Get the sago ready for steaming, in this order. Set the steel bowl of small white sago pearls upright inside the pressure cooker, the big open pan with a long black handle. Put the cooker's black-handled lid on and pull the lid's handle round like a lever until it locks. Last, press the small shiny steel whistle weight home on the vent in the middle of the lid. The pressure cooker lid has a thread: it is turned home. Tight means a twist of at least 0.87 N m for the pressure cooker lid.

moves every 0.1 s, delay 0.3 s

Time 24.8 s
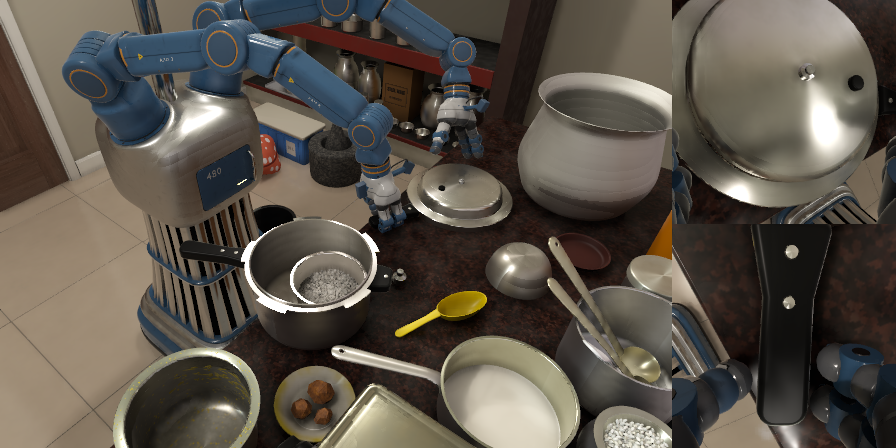C540 R521667449515599500543493410035t500469616i515527617m485526618e446585476 L567651493500580440422463449114t500572616i515429617m485429617e497579544

Rt500518492i500487495m500488494
Rt500521488i500484492m500484491
Rt500519489m500484491
R499499500t500519489i500484492m500483491 L499500500
R493499498t500519490i500484493 L497501494500503500500
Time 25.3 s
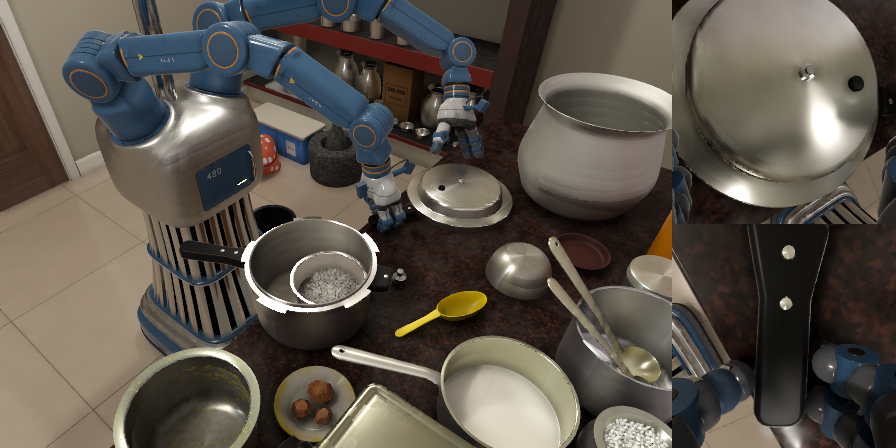C540 R521667449515599500544493410030t500472615i515525616m485524617e446585476 L567651493500580440422463449114t500572616i515429617m485429617e497579544

R486499496 L494502487500506500500
R479499493 L492503483500507500500
R475499493 L491503481500507500500
R474499493 L491503481499508500500
R474499493 L491504482499508499500
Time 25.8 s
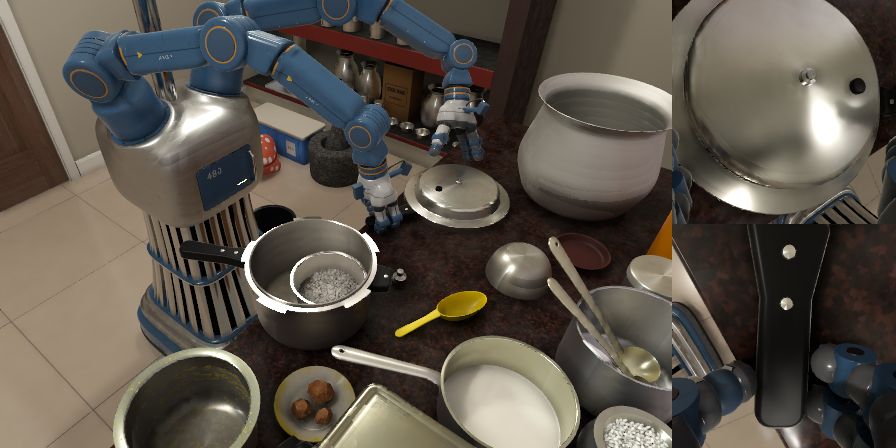C540 R518667448516599500543493410028t500473615i515525616m485523616e444579475 L565652489497580441420462454114t500572616i515429617m485429617e497582542

R479499494 L492506485500506499500
R486499496 L492506488500504500500
R493499498 L493507493
L495507496500501500500
hold
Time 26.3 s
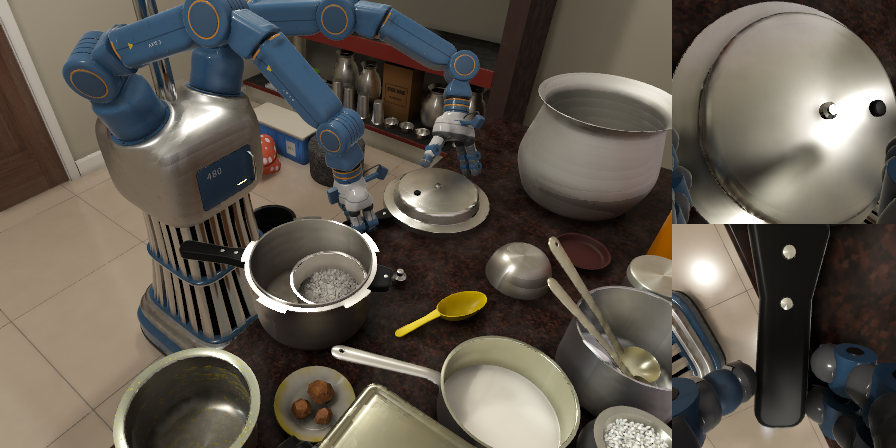C540 R505667444516599500544493410028t500473615i515525616m485523616e440569473 L561654479489580441414463465114t500572616i515429617m485429617e497589537

L498501499
hold
hold
Lm499503501
hold
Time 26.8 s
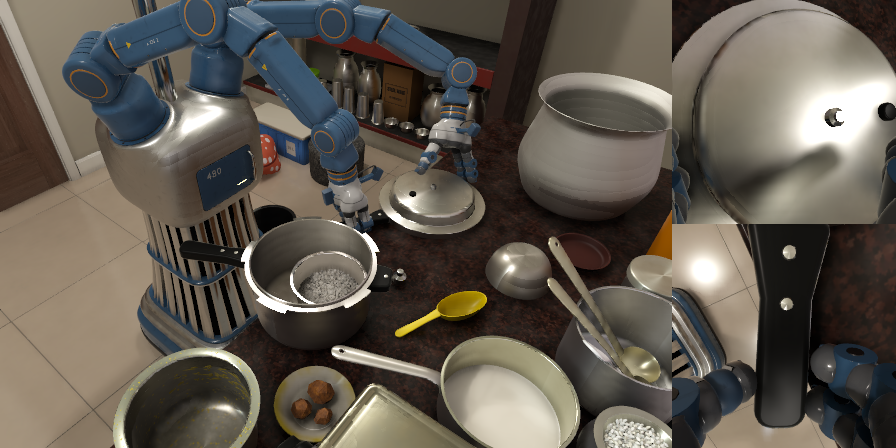C540 R504667443516599500543493410028t500473615i515525616m485523616e440569473 L559656478489580442413463466114t500572616i515429617m485428617e497589536

hold
R501498501 Lm499504502
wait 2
Lm499505503
hold
L497500498m498506503
L492500494
R501499501 L490500492
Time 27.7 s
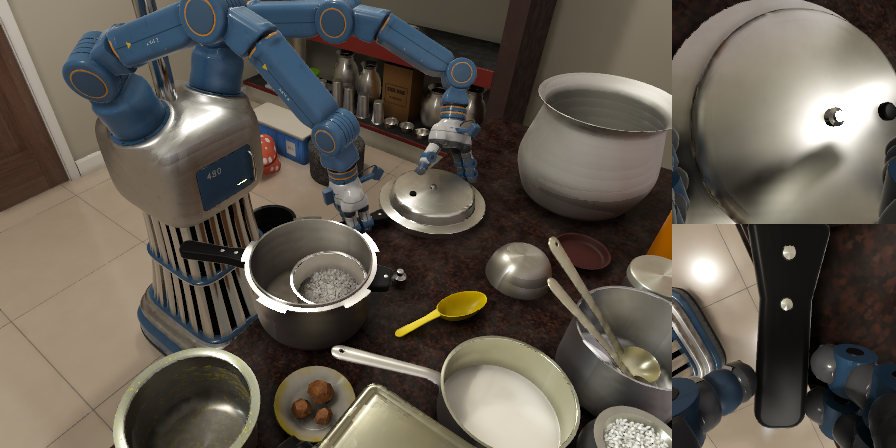C540 R504667443516599500544493410028t500473615i515525616m485523616e440569473 L559656478489580442413463466114t500572616i515429617m485428617e497589536

R504498503i501483492 L490499493499501501500m499509504
R506498504 L492499495m500512505
R507498506500500499500 L492499495m500516507
R507498505 L491499494m500520509
R506498505 Li500503502m500524510
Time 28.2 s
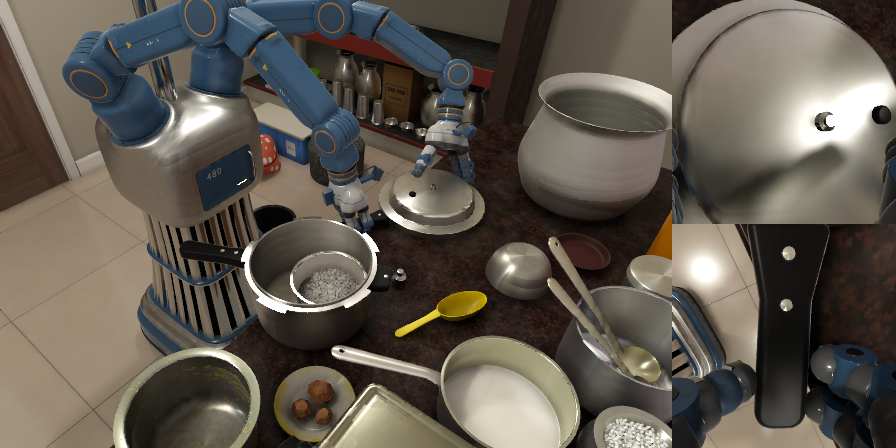C540 R505667443515599500544493410028t500473615i514524616m484523616e440569473 L557657476489581442413464466114t500572616i515428617m484420612e496585535

R506494505 L493494494i500505502m501527511
R506486505 L493487494i500506503m501530512
R505475504 L492477494i500507503m501533512
R504466503i501484493m501484492 L490467492m501535513
R503458501500500499500 L489459490i499507503m502538513
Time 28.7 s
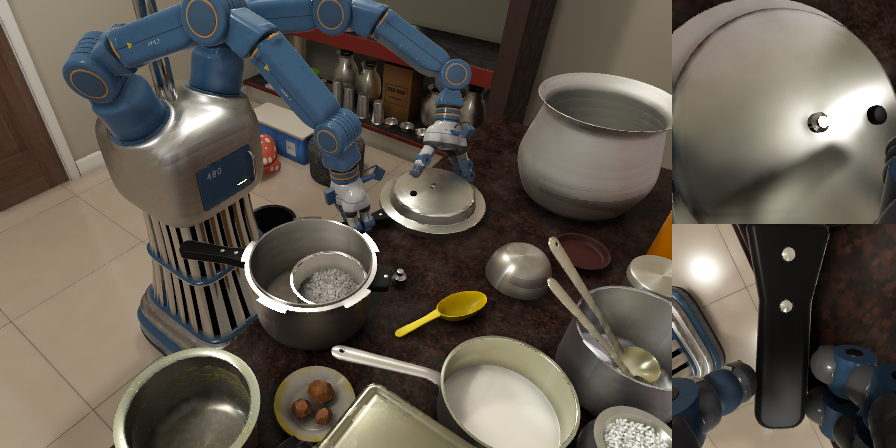C540 R505666443515599500544493411028t500473615i514525616m484523617e440568473 L557656476490581442413465466114t500572616i516426616m484417610e495583536

R502454499500499499500 L488455489498500503500i499507503m502540513
R501452497 L486453487498499503500i499507503m502542512
R499451496 L484453485m502543512
R496454492500499499500e488483501 L480455481498500503500m502545511
R492459486e487485497 L475460474m502546510
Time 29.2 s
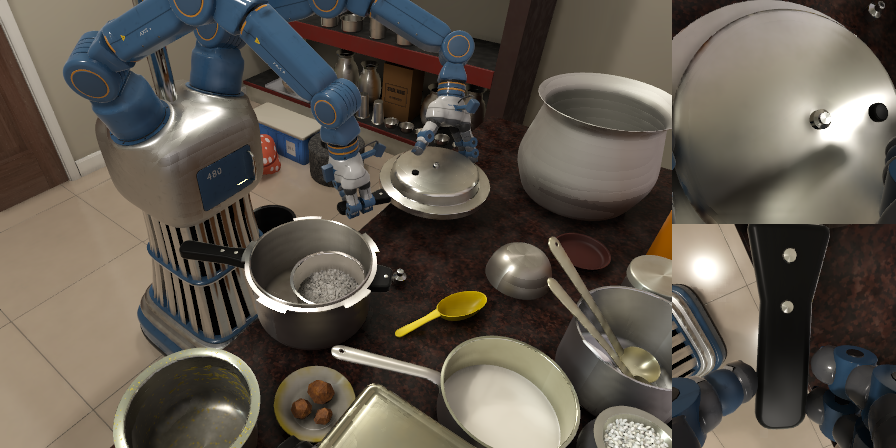C540 R504647441515599500545493411028t500474614i514525617m484524617e433557474 L555636474491581442413465465114t500572616i516429617m484420612e491570536

R487467480501499499500e486487491 L469468467498500503500m501547509
R482477473 L464477462m501548509
R479486470500499498500 L461486458498500504500i499502501m501549508e481487482
R478493470 L460494457i499501500m501550507e481491480
R478497470500499499500 L459497457497500503500i500498499m501550507
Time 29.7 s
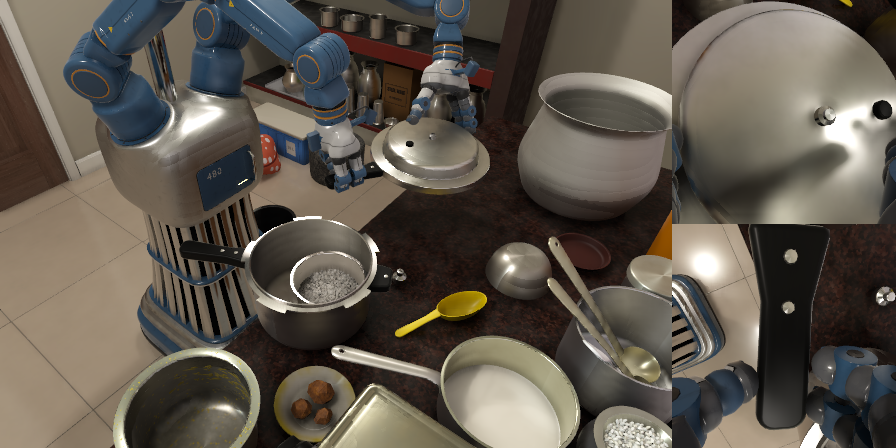C540 R497628432515599500547493412028t500474614i513525617m483524617e427550471 L549618466493582443414466462114t500572616i515432618m485422614e485561533

R478498470 L459498457497500503500m501551507
R478498470501499499500 L459497456i500497499
R478498470 L458498456498500504500
R479498470500499499500 L458498456
R479498470 L458497457497500504500
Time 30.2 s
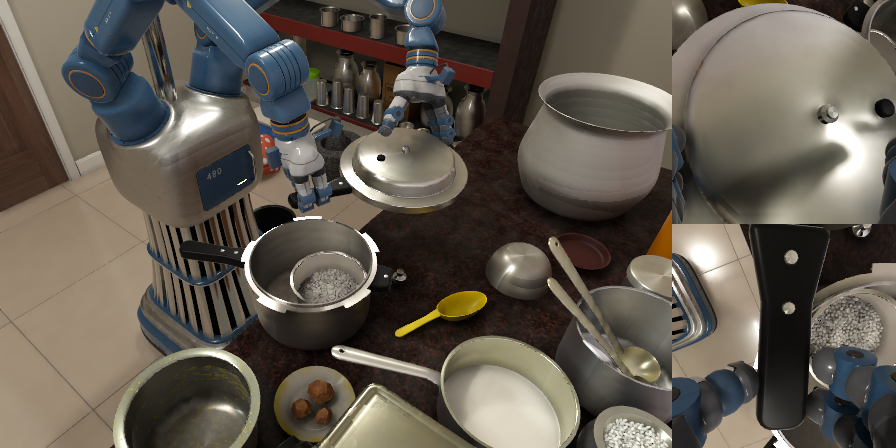C540 R482625411515599500548493413028t500474614i513526617m483524617e418547460 L533615447494582442414466461114t500572616i515432618m485425615e475555524

R479498471500499499500 L457497457
R479499471 L457497456497500503500
R479499470501499498500 L457498456m500548505
R480500471 L458498458497500504500
R482501473500499499500 L460499460
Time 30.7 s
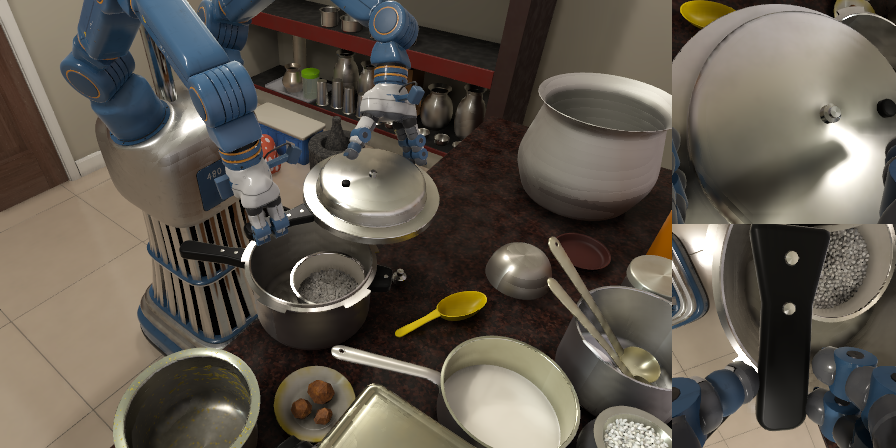C540 R466625390514599500550493414028t500474614i513526617m482524617e411549448 L517615427495582443415466459114t500572616i515430618m485426616e467556514

R484503475500499499500 L462500462497500504500
R486504477 L463502464
R488506479500499498500 L465503466497500503500
R492506484 L469503471
R496504490501499499500 L474501477497500504500m501548505
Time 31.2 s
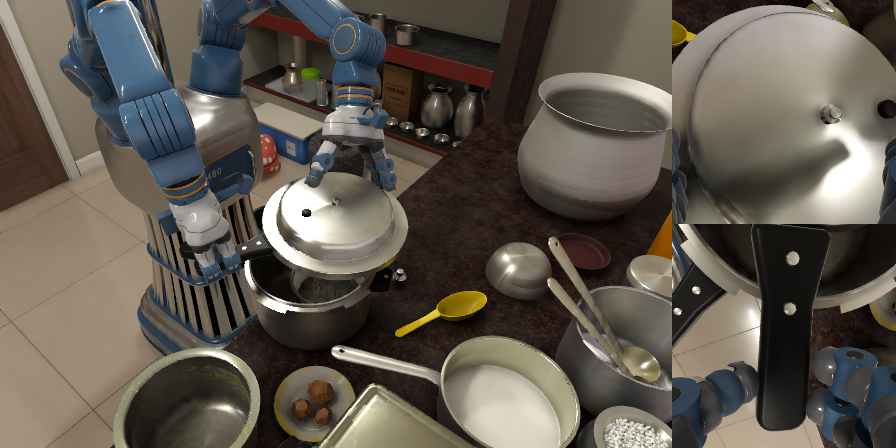C540 R449626369515599501551493415028t500474614i512526617m482524617e405558435 L500617407496582443416466458114t500572616i515430618m484426616e458564501

R502502496 L479499484
R507500502 L484498489
R509499506
hold
hold
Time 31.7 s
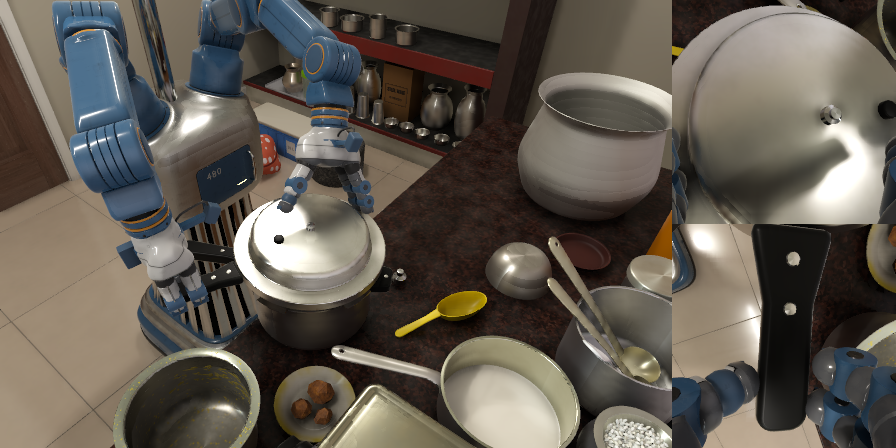C540 R442629360514599501552493415028t500474614i512526617m482524617e402565429 L492619398497582443416466457114t500572616i515430618m484426616e455570496

R511504510497500495500 L488499497493501500500
R512509512494500492500e500475516 L488504501490501497500
R510510513495500494500 L487506501492501499500m502548505
R510511510 L487508496
R510511507 L489509493
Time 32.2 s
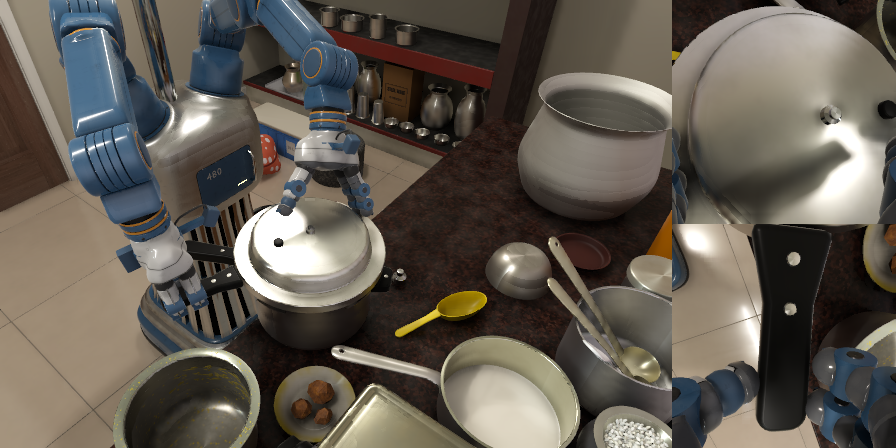C540 R442631361519598496552487416028t500474614i512526617m482524617e401560432 L492621399500579438415468459114t500572616i515430618m485426616e454564498

R509509507501501498500 L488507493498502504500
R509505509 L488503494m501548505
R509503510501501499500 L488501494497502503500
R509503510501502499500 L489501494497503503500
R509503510 L489500494497504504500
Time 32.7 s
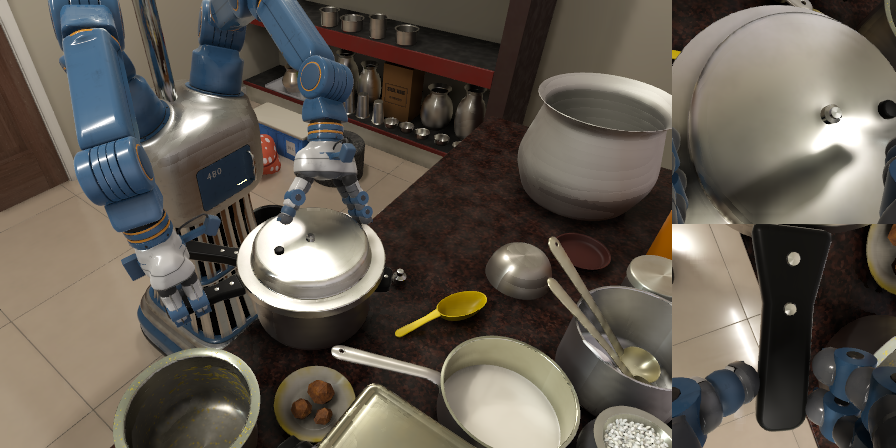C540 R442637361521598494551484415028t500474614i512526617m482524617e401559432 L492626399501578437414468460114t500572616i515430618m485426616e454564499

R509500510500502499500 L489498494
R509501511501502499500 L490498494498503503500m501548505
R508501508 L492498496
R507500506 L495497498
R505500504 L497497499
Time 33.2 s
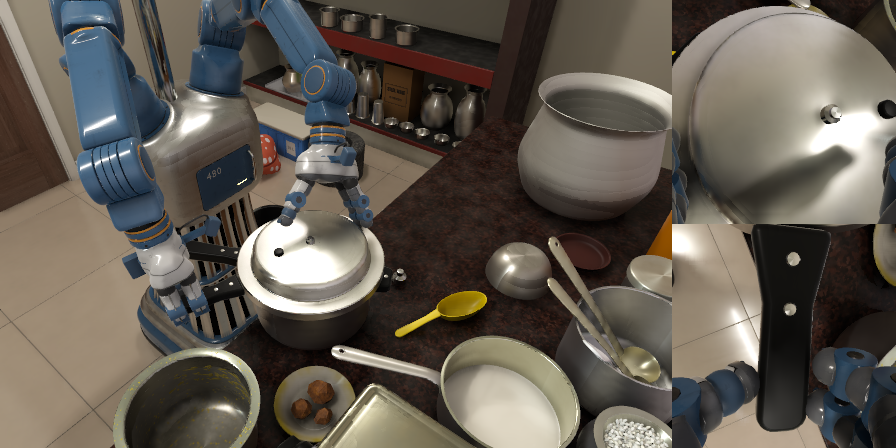C540 R441638363520598493548484413028t500474614i512526617m482524617e401557434 L493628399499578437412469463114t500572616i515430618m485427616e456566499

R504501503 L497498499
R504501503 L495498498m500541502
Lm500538502
Lm500535502
Lm500534502
